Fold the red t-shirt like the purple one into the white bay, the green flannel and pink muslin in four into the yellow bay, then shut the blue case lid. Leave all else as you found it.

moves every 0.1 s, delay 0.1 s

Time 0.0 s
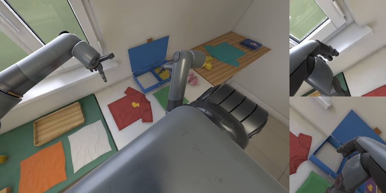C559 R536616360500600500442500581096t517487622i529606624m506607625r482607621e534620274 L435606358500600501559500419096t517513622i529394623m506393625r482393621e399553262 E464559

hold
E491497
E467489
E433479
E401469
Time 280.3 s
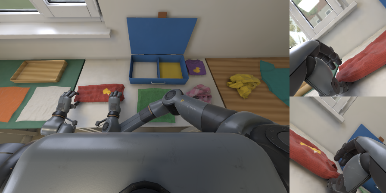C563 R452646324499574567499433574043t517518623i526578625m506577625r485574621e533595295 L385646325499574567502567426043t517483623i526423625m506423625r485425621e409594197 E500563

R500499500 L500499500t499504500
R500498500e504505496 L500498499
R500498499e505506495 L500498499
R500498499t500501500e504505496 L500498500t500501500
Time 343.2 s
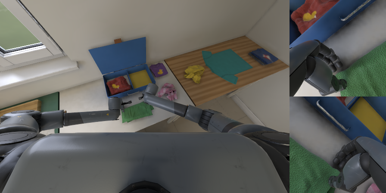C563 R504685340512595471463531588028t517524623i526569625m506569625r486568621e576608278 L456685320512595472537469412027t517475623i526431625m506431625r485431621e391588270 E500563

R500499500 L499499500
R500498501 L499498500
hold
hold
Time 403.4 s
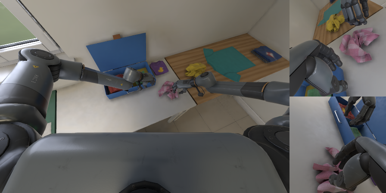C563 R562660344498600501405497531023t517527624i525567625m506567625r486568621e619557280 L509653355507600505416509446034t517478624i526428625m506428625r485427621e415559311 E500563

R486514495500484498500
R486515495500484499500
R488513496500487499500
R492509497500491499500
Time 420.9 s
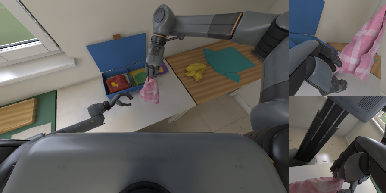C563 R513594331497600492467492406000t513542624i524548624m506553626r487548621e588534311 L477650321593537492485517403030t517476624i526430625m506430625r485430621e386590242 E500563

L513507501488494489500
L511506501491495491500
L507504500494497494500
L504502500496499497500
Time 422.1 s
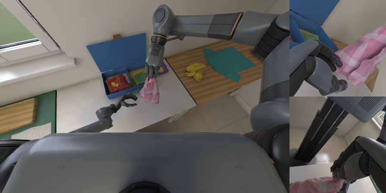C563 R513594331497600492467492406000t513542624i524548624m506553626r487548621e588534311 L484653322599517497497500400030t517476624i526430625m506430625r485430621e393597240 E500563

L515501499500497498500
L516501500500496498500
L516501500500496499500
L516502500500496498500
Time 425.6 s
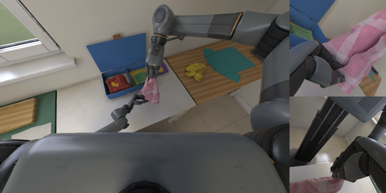C563 R513594331497600492467492406000t513542624i524548624m506553626r487548621e588534311 L504655326599512506507500400000t516463625i524448625m506449625r487450621e410611236 E500563

Lt502484494i499510496m500505497
Lt504472488i499517493m500508495
Lt505465483i498521490m500511494
hold
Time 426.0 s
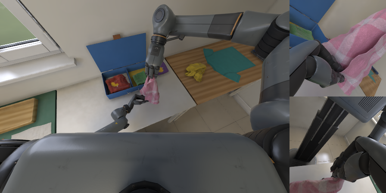C563 R513594331497600492467492406000t513542624i524548624m506553626r487548621e588534311 L504655326599512506507500400000t516462624i524450625m506450625r487453621e410611236 E500563

Lm500510495
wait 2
R502500501 L500498500500499502500
R504501503500499500500 L499496501500498505500
R507502506501498500500 L497492501499498509500
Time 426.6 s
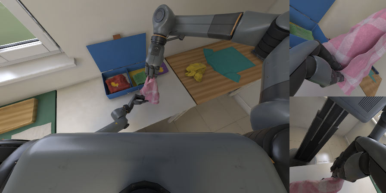C563 R513594331497600492467492406000t513542624i524548624m506553626r487548621e588534311 L504654326599513507507500400000t515461624i524449625m506450625r487453621e410611235 E500563

R509503508502498500500 L494489501499497513500
R510503510502498499500 L493487501499497515500
R510503510502498499500 L492486501498497516500
R510504511502498499500 L490485502498497515500
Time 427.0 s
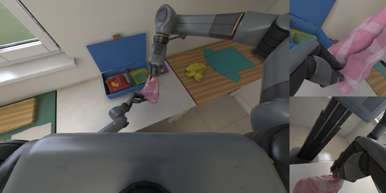C563 R517595335498600494470494405000t513542624i524548624m506553626r487548621e588534311 L501651327594531511511500401000t515460624i524449625m506451625r487453621e412610227 E500563

R511504512502497499500e499497500 L488485502498496514500
R511504512502497500500e498498501 L486484502497496514500
R512504512502497500500e497500502 L485482501497496515500
R512505512502496499500 L485481501497496515500e498498497
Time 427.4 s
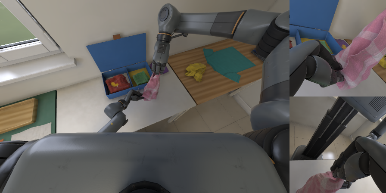C563 R521597340499600497473496404000t513542624i524548624m506553626r487548621e588534311 L495645328584552514517499401000t515460624i524449625m506451624r487453621e415610220 E500563

R511505512502496499500 L484481502497496514500e496498501
R509505512502497499500 L485481502497497514500
R507505510501497500500 L487480502497497514500
R506504509501496500500 L489480503497497514500
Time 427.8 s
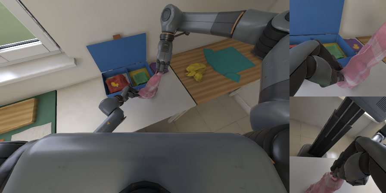C563 R526600345500600499478499402000t513542624i524548624m506553627r487548621e587534312 L488637329570570516523499403000t515460624i524449625m506451624r487453621e414609219 E500563

R506504508 L492480503497497513500
R505504508501498500500 L493479503496497512500
R503504507500497500500 L493479504496496512500
R503503507500497500500 L494478504496497512500
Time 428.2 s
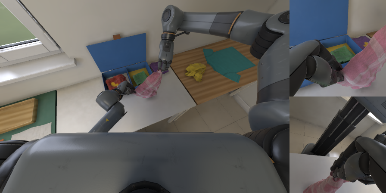C563 R529602349500600500482500402000t513542624i524548624m506553627r487548621e585535313 L483628330554583515528499404000t515460624i524449625m506451624r487453621e414611226 E500563

R503503507500497500500 L494477504496497512500
R503503507500497499500 L495477504496497512500
R502504507 L496477504496497512500
R501503506500498500500 L496477504495497512500
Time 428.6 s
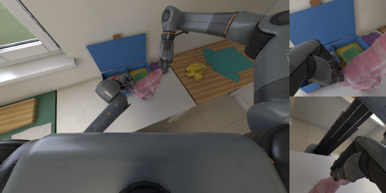C563 R530603352500600500487500401000t513542624i524548624m506553627r487548621e583537314 L480619331537592513533500406000t515460624i524449625m506451624r487453621e418614239 E500563

R501503505500497500500 L497476504495497512500
R500502504501497500500 L498479503496497511500e511498539
R500502503 L499484502497498508500e508497531
R500501501500499500500 L500489501498499505500
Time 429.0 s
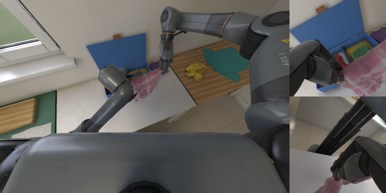C563 R530605355500600500491500400000t513542624i524548624m506553627r487548621e580538315 L478609333520598508538500407000t515460624i524449625m506451624r487453621e423615256 E500563

hold
hold
hold
hold
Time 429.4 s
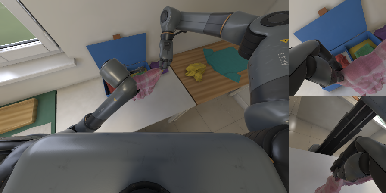C563 R530605355500600500491500400000t513542624i524548624m506553627r487548621e580538315 L478606333516599506538500408000t515460624i524449625m506451624r487453621e424614262 E500563

hold
hold
hold
hold
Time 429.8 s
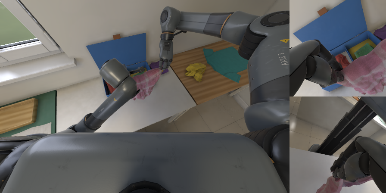C563 R530605355500600500491500400000t513542624i524548624m506553627r487548621e580538315 L478606333516599506538500408000t515460624i524449625m506451624r487453621e424614261 E500563

hold
hold
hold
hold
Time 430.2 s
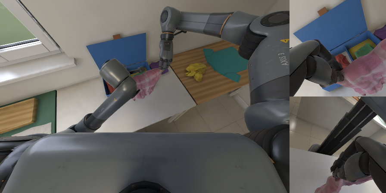C563 R530605355500600500491500400000t513542624i524548624m506553627r487548621e580538315 L478606333516599506538500408000t515460624i524449625m506451624r487453621e424614261 E500563

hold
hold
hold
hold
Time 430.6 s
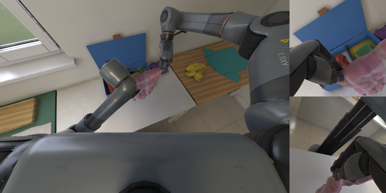C563 R530605355500600500491500400000t513542624i524548624m506553627r487548621e580538315 L478606333516599506538500408000t515460624i524449625m506451624r487453621e424614261 E500563

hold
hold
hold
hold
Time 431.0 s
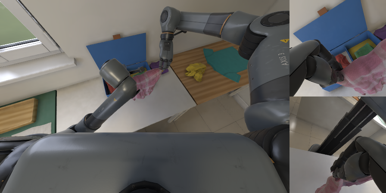C563 R530605355500600500491500400000t513542624i524548624m506553627r487548621e580538315 L478606333516599506538500408000t515460624i524449625m506451624r487453621e424614261 E500563

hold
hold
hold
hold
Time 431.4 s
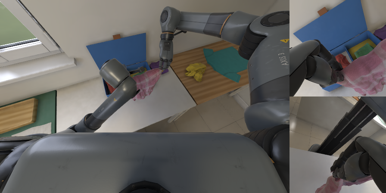C563 R530605355500600500491500400000t513542624i524548624m506553627r487548621e580538315 L478606333516599506538500408000t515460624i524449625m506451624r487453621e424614261 E500563

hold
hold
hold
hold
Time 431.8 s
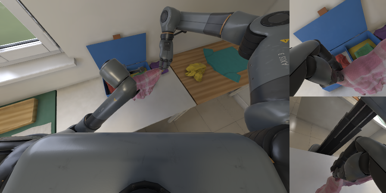C563 R530605355500600500491500400000t513542624i524548624m506553627r487548621e580538315 L478606333516599506538500408000t515460624i524449625m506451624r487453621e424614261 E500563

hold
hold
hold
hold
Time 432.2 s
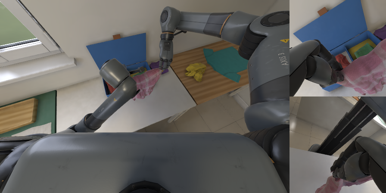C563 R530605355500600500491500400000t513542624i524548624m506553627r487548621e580538315 L478606333516599506538500408000t515460624i524449625m506451624r487453621e424614261 E500563

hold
R500499500500504500500
R500499500500508500500
R501500500500512500500
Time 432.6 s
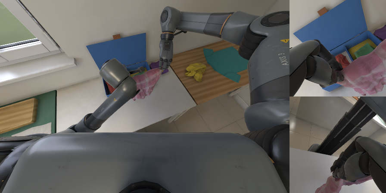C563 R530604355500600500489500401000t513542624i524548624m506553627r487548621e580538315 L478606333516599506538500408000t515460624i524449625m506451624r487453621e424614261 E500563

R501499500500515500500
R501499500500516501500 L500499500
R502499500500517501500
R502499500500517500500
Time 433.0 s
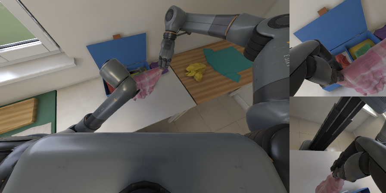C563 R530604355500600500468500405000t514542624i524548624m506553627r487548621e584538313 L478606333516599506538500408000t515460624i524449625m506451624r487453621e424614261 E500563

R501499500500517500500 L499500499
R501499500500517500500
R501499500500517500500 L499499500
R501500500500517500500
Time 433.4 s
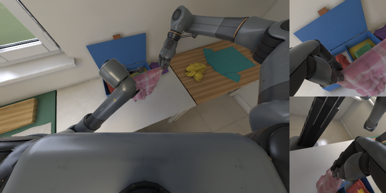C563 R531604355500600500445500417000t514542624i524548624m506552626r487548621e590538310 L477606333516599506538500408000t515460624i524449625m506451624r487453621e424614261 E500563

R501500500500517501500
R501499500500517501500
R502499500500517500500 L500499499
R502499500500517500500e513495490
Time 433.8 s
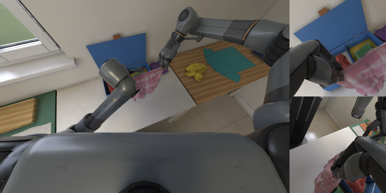C563 R531604355500600500425500434000t514542624i524549624m506552627r487548621e596538307 L477606333516599506538500408000t515460624i524449625m506451624r487453621e424614261 E500563

R501499500500517500500
R501499500501517500500
R502500500501517500500
R503499500500517500500
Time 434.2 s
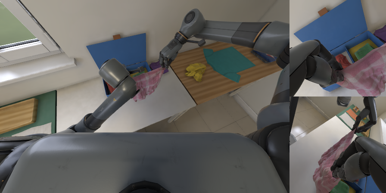C563 R532604355500600500411500455000t514542624i524549624m506553627r487548621e602537302 L477606333516599506538500408000t515460624i524449625m506451624r487453621e424614261 E500563

R503499501500517500500 L499499500
R502500501500517500500
R502500500500516500500
R502500500501513500500
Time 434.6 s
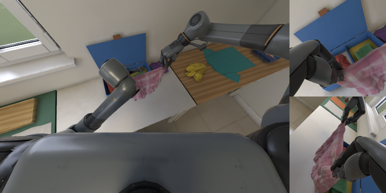C563 R532603355500600499402500480000t514542624i524549624m506554627r487548621e607535298 L477605333516599506538500408000t515460624i524449625m506451624r487453621e424614262 E500563

R503500501501510500500
hold
R502501501500502499500
L498500499
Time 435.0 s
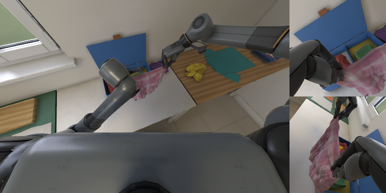C563 R532603355499600500400499494000t514542624i524549624m506554627r487548621e609534295 L477605333516599506538500408000t515460624i524448625m506451624r487453621e424614262 E500563

hold
R502500501
hold
hold
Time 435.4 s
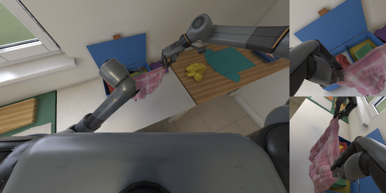C563 R532603355500600499400500495000t514542624i524549624m506554627r487548621e609534295 L477605333516599506538500408000t515460624i524448625m506451624r487453621e424614262 E500563

hold
hold
R501505502501500500500 L498503501
R501510503502500500500 L498508502501500501500
R501516503502500500500 L498513503502500502500
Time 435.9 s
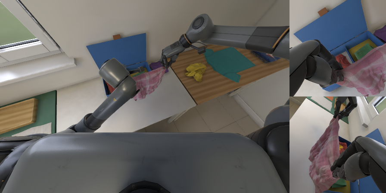C563 R532604355499600500400499494000t514542624i524549624m506554627r487548621e609534295 L477606333516599506538500408000t515460624i524448625m506451624r487453621e424614261 E500563

R501519502502500500500 L498516503502500502500
R501520502503501500500 L499517501502500502500
R501519501503500500500 L500517500501500503500
R502518499503500501500 L500516498502500503500
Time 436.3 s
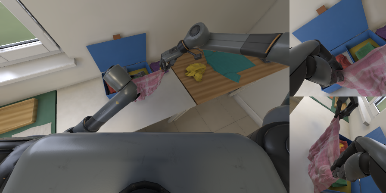C563 R532611356498600503400498495000t514542624i524549624m506554627r487548621e609538295 L477613335513599509538503408000t515460624i524448625m506451624r487453621e422614258 E500563

R503518497504500501500 L501516496502500502500
R505517493504500501500 L502515492502500502500
R506515489503500500500 L504514488503500503500
R508514486503500500500 L506514484503500503500
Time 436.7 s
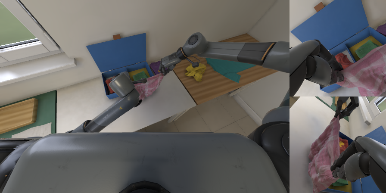C563 R532619354496600507400497495000t514542624i524549624m506554627r487548621e611541294 L478619333509599512538507408000t515460624i524449625m506451624r487453621e419614254 E500563

R508514484504500501500 L506514483503500502500e494500489
R508515484504500501500e509501487 L506515483502500502500e494499490
R508515485 L506515484502500502500
R508514487502500500500 L505514485501500502500
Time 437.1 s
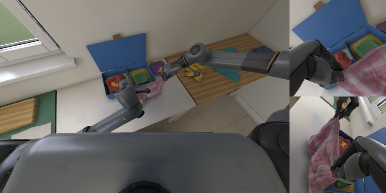C563 R535625348495599512400495495000t514542624i524549624m506554627r487548621e615542289 L480625327505599516538513408000t515460624i524449625m506451624r487453621e417614249 E500563

R507515488 L505514486
R507515488 L505514486499500501500
R507515487 L505514486
R507515488 L505514486499500501500
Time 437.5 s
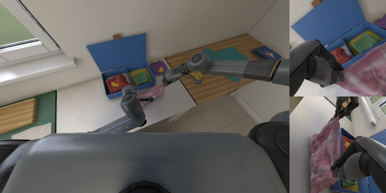C563 R537631342494599513400495495000t514542624i524549624m506554627r487548621e617544285 L483631321503599517538514409000t515460624i524449625m506451624r487453621e417614245 E500563

R507515488 L505514486
R507515488 L505514486
R507514487 L505513486499499501500e499500495
R507514487499500499500 L505514486498500501500
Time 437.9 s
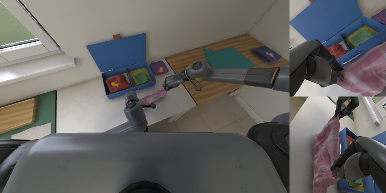C563 R540637336494599513400495495000t514542624i524549624m506554627r487548621e619546282 L485637315502599516538514409000t515460624i524449625m506451624r487453621e417614241 E500563

R507514488497500499500 L505514486497500500500
R507515488497499498500 L505514486496500499500
R507514489497499498500 L505514486496500499500
R507514488496500498500 L505513486496500499500
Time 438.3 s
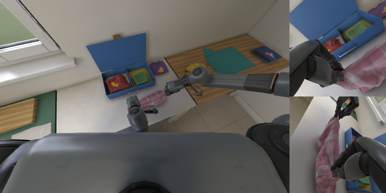C563 R542643330495599509400496495000t514542624i524549624m506554627r487548621e620548280 L488643309502599512538510408000t515460624i524449625m506451624r487453621e418615239 E500563

R507514488496500498500 L505513486496500499500
R507514488497500498500 L505514486495500498500
R507514488497500498500 L505513487495500498500
R506511490497500498500 L503511489
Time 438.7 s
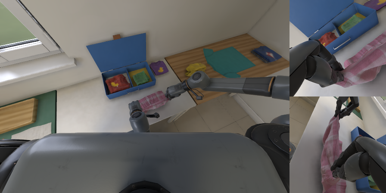C563 R545649325498600504400498495000t514542624i524549624m506554627r487548621e620549280 L490649303504600506539504408000t515460624i524448625m506451624r487453621e419615235 E500563

R504508494498500498500 L502508491498500500500
R503505497 L501504495498500500500
R502502500
hold
